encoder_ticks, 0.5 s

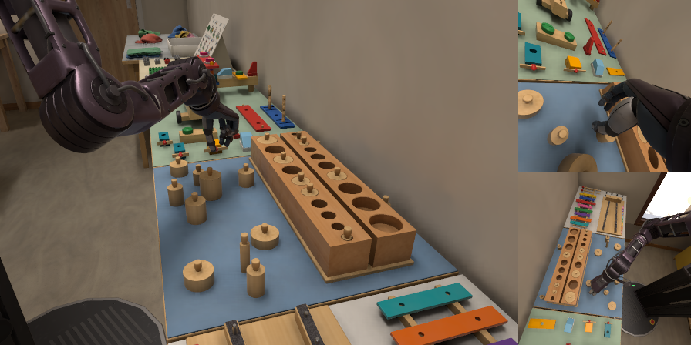R joints -8 39 -18 116 21 -57 20, 393 -201 91, 1 0 -100, 98 22 1, 27, tips 12 19 105, 20 59 105, 5 59 105, -9 34 55, -18 33 49. Torso joints 758. Base. Camera -116 -827 423, 64 62 -45, 70 -72 -1
1961,2488,1839,3363,2286,1400,2278,27,12,19,105,20,59,105,5,59,105,-9,34,55,-18,33,49,758,0,0,2048

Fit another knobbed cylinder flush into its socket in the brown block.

1859,2480,1831,3405,2222,1443,2286,27,12,19,105,20,59,105,5,60,105,-9,34,55,-18,33,49,758,0,0,2048
